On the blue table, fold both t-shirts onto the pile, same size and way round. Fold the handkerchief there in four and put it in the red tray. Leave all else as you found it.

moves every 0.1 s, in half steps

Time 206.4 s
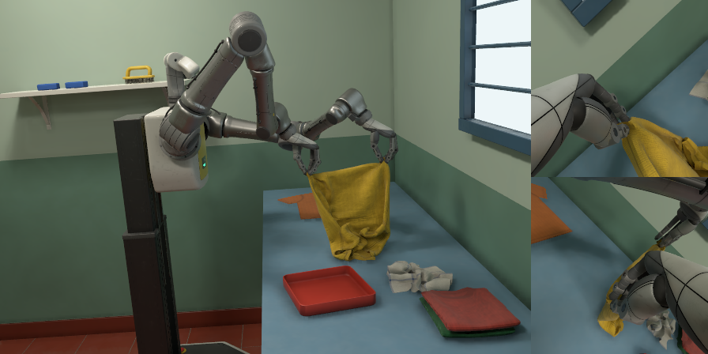C513 R530600696500600499597501523000t518547632i526561636m507559634r488555631e488483632 L598594693500600499402500519000t518455633i525440635m506440635r489445631e522578761

Rt500510496 Lt501487495 B514453500
Rt500510496 Lt501487495 B513456499
Rt500510496 Lt501488495 B510465499
Rt500510496 L495494514500500500500t501488495 B505481500
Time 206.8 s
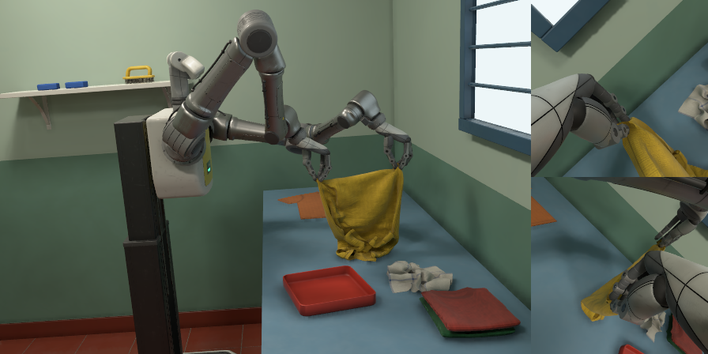C513 R537601674499600501597501522000t518547632i526561636m507559634r488555631e493483614 L604595671500600501402500519000t518455633i525440635m506440635r489445631e527578743

Rt500510496 Lt501488495
Rt500510496 Lt501487495
Rt500510496 L496496508498500500500t501487495
Rt500510496 Lt501487495
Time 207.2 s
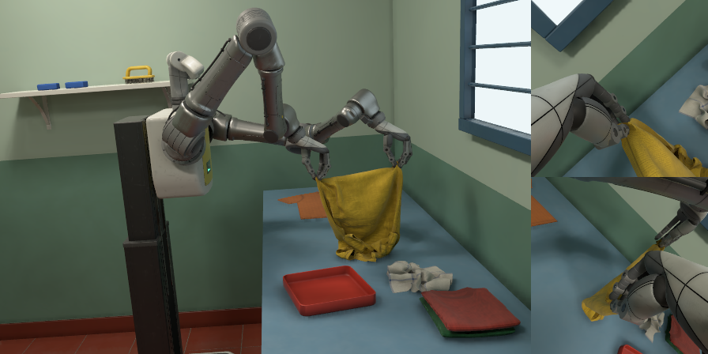C513 R536600677500600499597500523000t518547632i526561636m507559634r488555631e494483614 L604594674500600500402500519000t518455633i525440635m506440635r489445631e528578742

Rt500510496 Lt501487495
Rt500510496 Lt501487495
Rt500510496 Lt501487495
Rt500510496 Lt501487495
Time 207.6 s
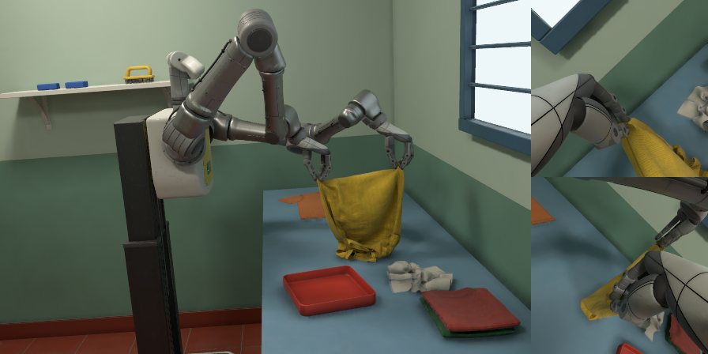C513 R537601674499600500597501522000t518547632i526561636m507559634r488555631e494483613 L604594671500600501402500519000t518455633i525440635m506440635r489445631e528577741

Rt500510496 Lt501487495
Rt500510496 Lt501487495
Rt500510496 Lt501487495
Rt500510496 Lt501487495
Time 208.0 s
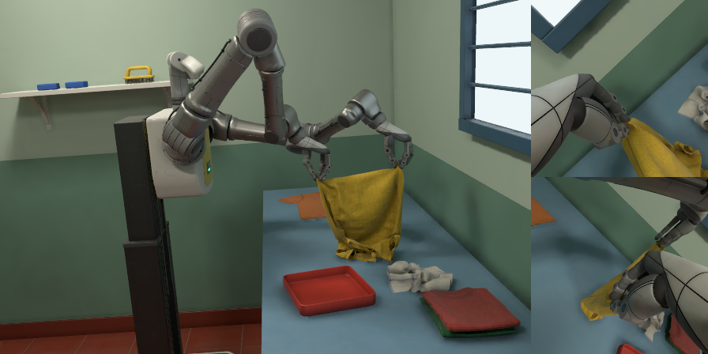C513 R537600675499600500597501522000t518547632i526561636m507559634r488555631e494483613 L604594672500600500402500519000t518455633i525440635m506440635r489445631e528577741

Rt500510496 Lt501487495
Rt500510496 Lt501487495
Rt500510496 Lt501487495
Rt500510496 Lt501487495
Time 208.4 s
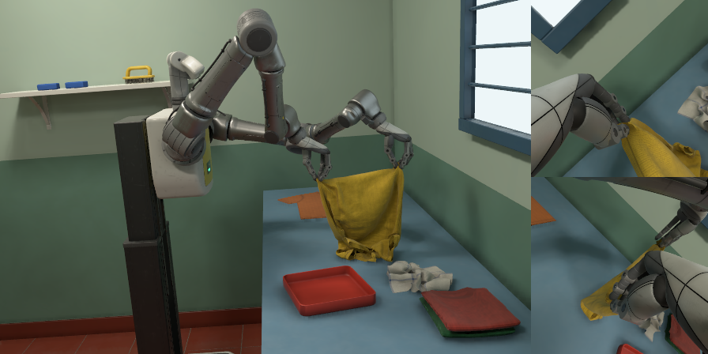C513 R537600675499600500597501522000t518547632i526561636m507559634r488555631e494483613 L604594672500600500402500519000t518455633i525440635m506440635r489445631e528577741

Rt500510496 Lt501487495
Rt500510496 Lt501487495
Rt500510496 Lt501487495
Rt500510496 Lt501487495
Rt500510496 Lt501487495
Rt500510496 Lt501487495
Rt500510496 Lt501487495
Rt500510496 Lt501487495
Rt500510496 Lt501487495
Rt500510496 Lt501487495
Rt500510496 Lt501487495
Rt500510496 Lt501487495
Rt500510496 Lt501487495
R498494502t500510496 L498494502t501487495
R498486502t500510496e504490500 L498484502t501487495e500486498
R496474502t500510496e506478500 L496472504t501487495e500472498
R496462504t500510496e506466502 L496460504t501487495e500462498
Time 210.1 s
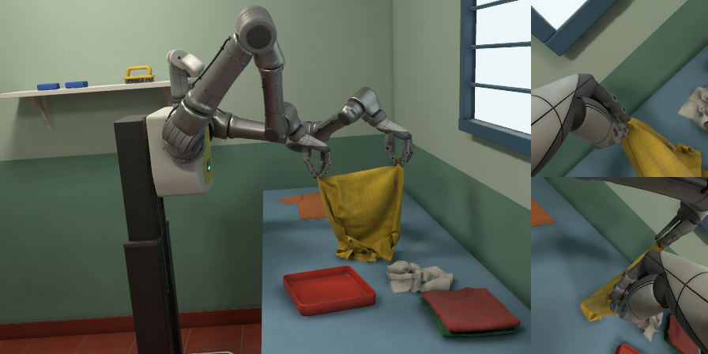C513 R537598675499600500597501522000t518547632i526561636m507559634r488555631e493481613 L604591672500600500402500519000t518455633i525440635m506440635r489445631e528575741

R496452504t500510496e500458502 L496452504t501487495e500456496
R498446502t500510496e496454502 L498446502t501487495e500450494
R498448502t500510496e498454502 L498448502t501487495e500450494
R498454502t500510496e502458502 L498452502t501487495e500454496
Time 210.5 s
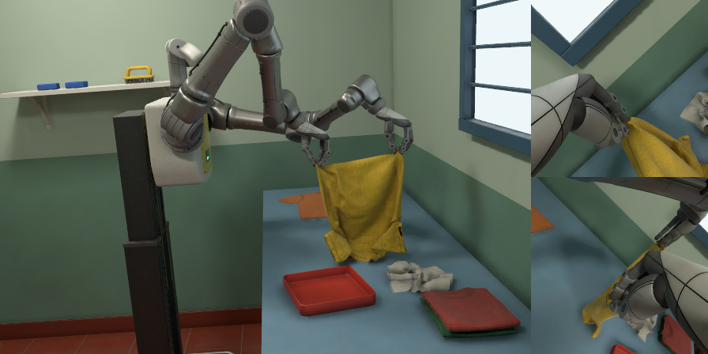C513 R536587675500600500597500523000t518547632i526561636m507559634r488555631e492470613 L604581672500600500402500519000t518455633i525440635m506440635r489445631e528565741

R498458502t500510496e504462502 L498456502t501487495e500456496
R498460502t500510496e506464502 L498460502t501487495e500458498
R498458502t500510496e506462502 L496458502t501487495e500458498
R496456502t500510496e504460502 L496454504t501487495e500456496
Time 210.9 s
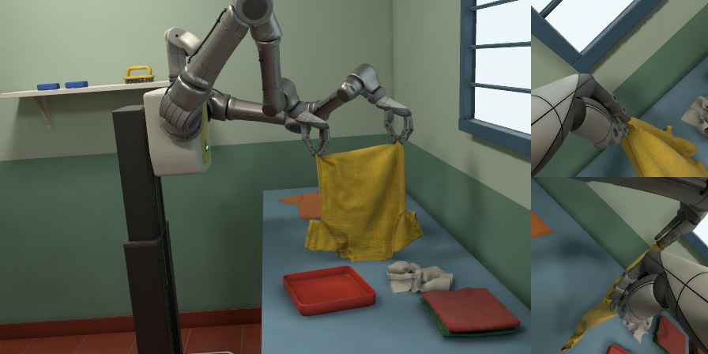C513 R537579675499600500597501522000t518547632i526561636m507559634r488555631e492462613 L604572672500600500402500519000t518455633i525440635m506440635r489445631e528556741

R496454504t500510496e504460502 L496452504t501487495e500454496
R498454504t500510496e504460502 L498454502t501487495e500454496
R498456502t500510496e504460502 L498456502t501487495e500456496
R498458502t500510496e506462502 L498458502t501487495e500458496
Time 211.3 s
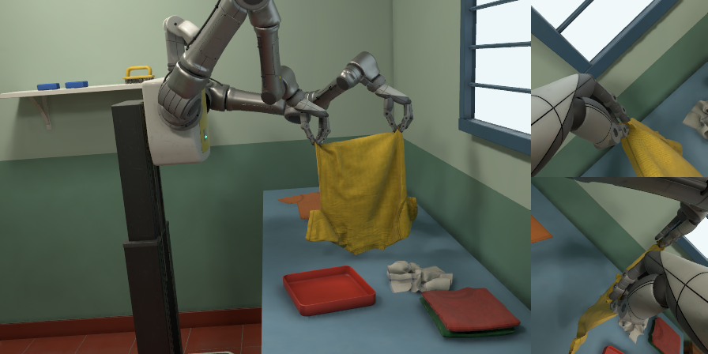C513 R537569675500600500597501522000t518547632i526561636m507559634r488555631e492452613 L604563672500600500402500519000t518455633i525440635m506440635r489445631e528547741

R498460502t500510496e508464500 L496458504t501487495e500458498
R498456502t500510496e506462500 L496456504t501487495e500456498
R496456502t500510496e504460502 L498456504t501487495e500454496
R496456504t500510496e504460502 L498454502t501487495e500454496
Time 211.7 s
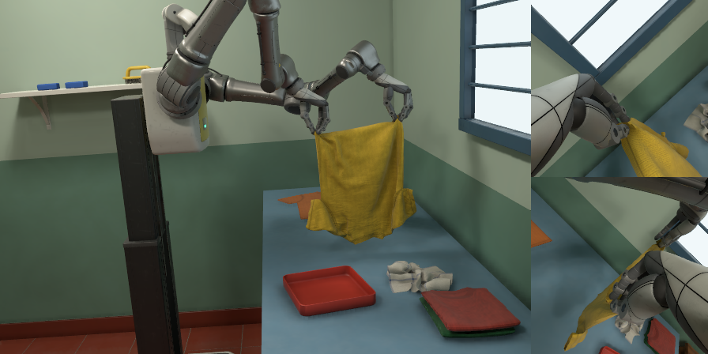C513 R537560675500600500597501522000t518547632i526561636m507559634r488555631e492444613 L604554672500600500402500519000t518455633i525440635m506440635r489445631e528538741

R496462504t500510496e508464502 L496460502t501487495e500460496
R498470502t500510496e516472501 L496470502t501487495e498466498
R498482502t500510496e516484501 L498482504t501487495e498478498
Rt500510496 Lt501487495
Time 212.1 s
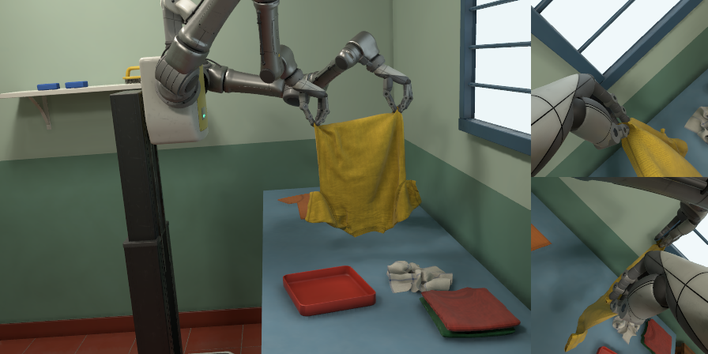C513 R537554675500600500597500522000t518547632i526561636m507559634r488555631e494437613 L604548672500600500402500519000t518455633i525440635m506440635r489445631e528531741

Rt500510496 Lt501487495
Rt500510496 Lt501487495
Rt500510496 Lt501487495
Rt500510496 Lt501487495
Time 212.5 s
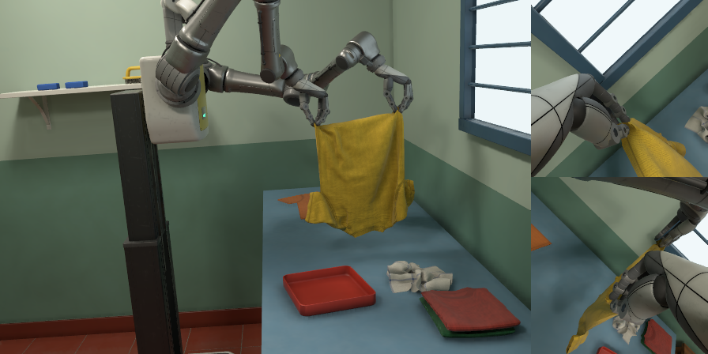C513 R537554675499600500597501522000t518547632i526561636m507559634r488555631e494437613 L604548672500600500402500519000t518455633i525440635m506440635r489445631e528531741

Rt500510496 L496496502t501487495
Rt500510496 Lt501487495
Rt500510496 Lt501487495
Rt500510496 Lt501487495
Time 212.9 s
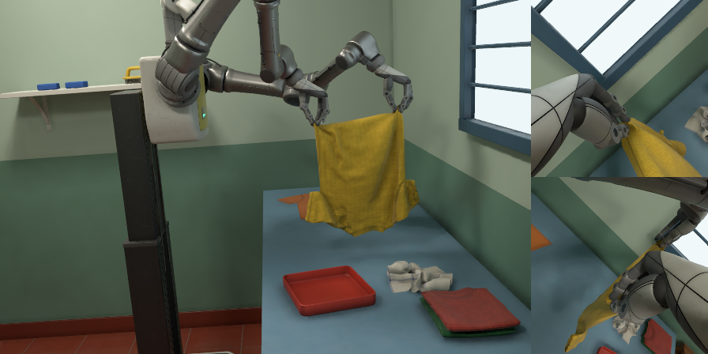C513 R537554675500600500597501522000t518547632i526561636m507559634r488555631e494437613 L604548672500600500402500519000t518455633i525440635m506440635r489445631e528531741

Rt500510496 Lt501487495
Rt500510496 Lt501487495
Rt500510496 Lt501487495
Rt500510496 Lt501487495
